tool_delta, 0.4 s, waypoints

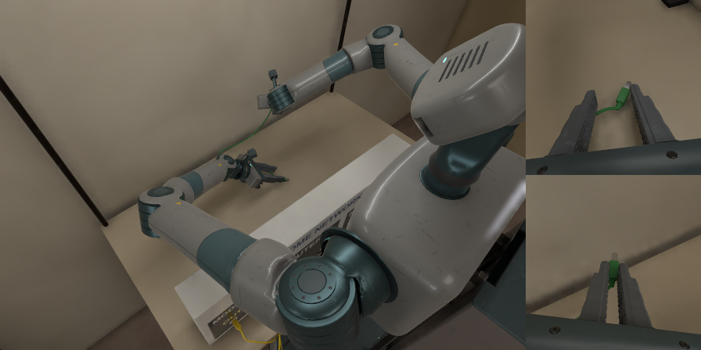R 35 814 1008, -8 67 74, 100 0 10, 12. L 51 959 774, 70 60 38, 48 0 -88, 46. Base. Camera 997, 0 78 63, 100 0 0

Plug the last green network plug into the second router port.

R500500500500500500488 L507510509471500522500
